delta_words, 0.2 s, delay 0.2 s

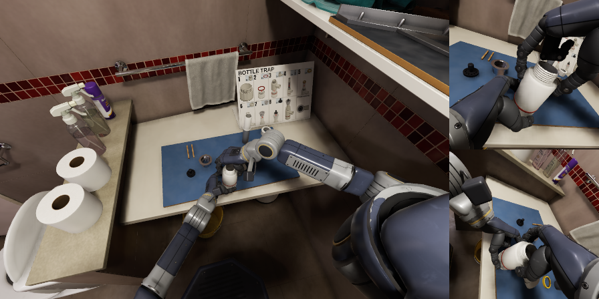R 19 602 358, 0 100 1, -92 0 38, 51, tips 10 13 124, 26 77 125, 7 80 125, -10 43 56, -22 42 51. L 23 681 357, 74 55 38, 46 -1 -89, 51, tips 13 -14 124, 25 -79 126, 7 -82 126, -10 -42 56, -22 -41 51. Base. Head -14 52. Camera 1520, 0 79 61, 100 0 0

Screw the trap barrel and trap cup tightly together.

R right 1 up 1 away 2 cw 1 close 16t518538490i496483497m498480495r500499500l500500500 L left 2 away 5 ccw 1 open 2t500502500i500498501m500498501r500500500l500500500 B500500500 E501500
